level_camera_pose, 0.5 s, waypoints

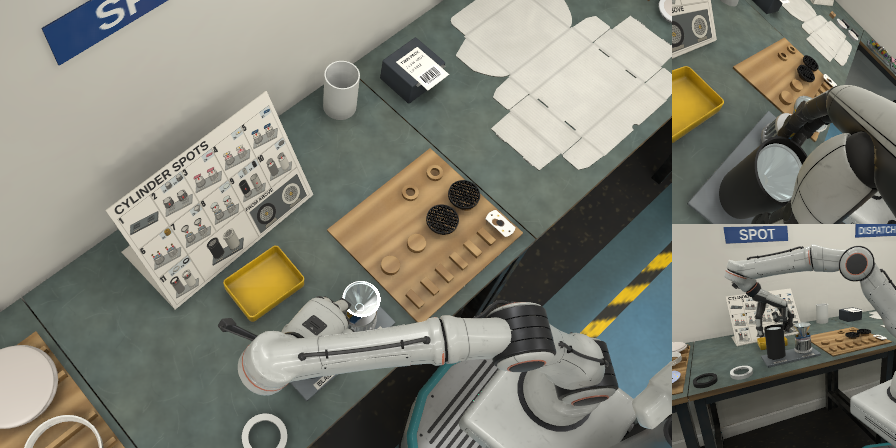R 12 1428 455, 1 100 0, 62 -1 78, 102, tips 21 5 176, 34 128 178, 10 128 178, -14 58 91, -31 55 84. Base. Camera 1566, 4 89 45, 100 -4 0
R503857364501600500562499578102t500500500i500500500m500500500r500500500l500500500 B500500500

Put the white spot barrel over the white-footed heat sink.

R503853364501600500562499578103t499499500r500500502
